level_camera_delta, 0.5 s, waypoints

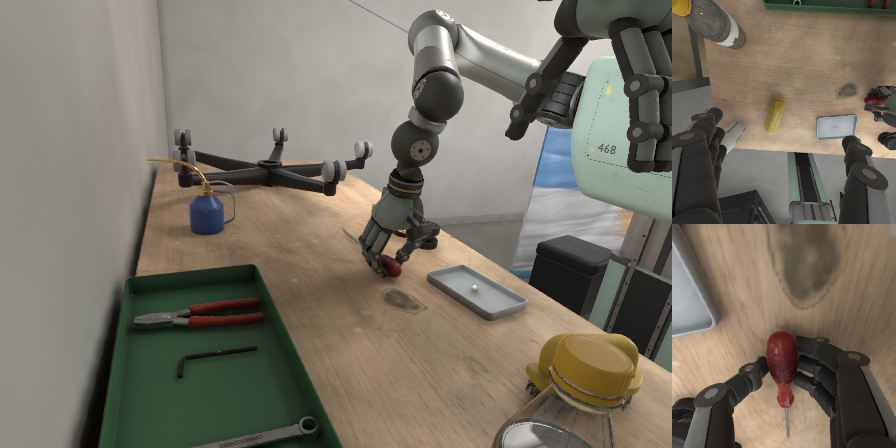R 122 321 677, -6 99 14, -92 0 -39, 26, tips 0 -23 145, 23 19 146, 0 20 145, -23 16 146. L 229 34 372, 0 100 0, -35 0 94, 126, tips 0 76 145, 23 -74 147, 0 -74 147, -23 -74 147. Camera 344, 3 35 94, 100 -7 0

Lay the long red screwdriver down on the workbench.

R500500500500500500503t500499500i500501500m500501500r500501500 L500500500500500500500
